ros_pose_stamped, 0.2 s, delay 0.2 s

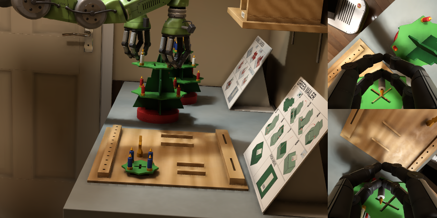R 591 -179 257, 0 -1 -100, -96 -28 1, 0, tips 18 -7 146, 18 6 146, -18 5 146, -18 -9 147. L 512 -11 255, -1 0 -100, 89 45 0, 0, tips 18 7 146, 18 -6 146, -18 -7 147, -18 6 147. Base. Camera -79 -1813 578, 35 90 -26, 93 -35 6
right_pose: {position: {x: 0.5905, y: -0.1790, z: 0.2573}, orientation: {x: 0.800, y: -0.600, z: 0.004, w: 0.006}}
right_gripper: {position: 0.0000}
right_thumb: {thumb_x: 0.0184, thumb_y: -0.0072, thumb_z: 0.1458}
right_index: {index_x: 0.0184, index_y: 0.0059, index_z: 0.1462}
right_middle: {middle_x: -0.0184, middle_y: 0.0052, middle_z: 0.1461}
right_ring: {ring_x: -0.0184, ring_y: -0.0088, ring_z: 0.1475}
left_pose: {position: {x: 0.5122, y: -0.0108, z: 0.2551}, orientation: {x: -0.524, y: -0.852, z: 0.000, w: 0.004}}
left_gripper: {position: 0.0000}
left_thumb: {thumb_x: 0.0184, thumb_y: 0.0073, thumb_z: 0.1459}
left_index: {index_x: 0.0184, index_y: -0.0058, index_z: 0.1460}
left_middle: {middle_x: -0.0184, middle_y: -0.0069, middle_z: 0.1472}
left_ring: {ring_x: -0.0184, ring_y: 0.0063, ring_z: 0.1470}
base: {forward: 0.0000, left: 0.0000, turn_left: 0.000}

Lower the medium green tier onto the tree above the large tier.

right_pose: {position: {x: 0.5888, y: -0.1757, z: 0.2573}, orientation: {x: 0.802, y: -0.598, z: -0.001, w: 0.003}}
right_thumb: {thumb_x: 0.0184, thumb_y: -0.0045, thumb_z: 0.1442}
right_index: {index_x: 0.0184, index_y: 0.0019, index_z: 0.1442}
right_middle: {middle_x: -0.0184, middle_y: 0.0016, middle_z: 0.1448}
right_ring: {ring_x: -0.0184, ring_y: -0.0009, ring_z: 0.1441}
left_pose: {position: {x: 0.5125, y: -0.0138, z: 0.2572}, orientation: {x: -0.524, y: -0.852, z: 0.002, w: 0.000}}
left_thumb: {thumb_x: 0.0184, thumb_y: 0.0045, thumb_z: 0.1449}
left_index: {index_x: 0.0184, index_y: -0.0026, index_z: 0.1445}
left_middle: {middle_x: -0.0184, middle_y: 0.0001, middle_z: 0.1442}
left_ring: {ring_x: -0.0184, ring_y: 0.0003, ring_z: 0.1446}
base: {forward: 0.0003, left: 0.0145, turn_left: -0.001}
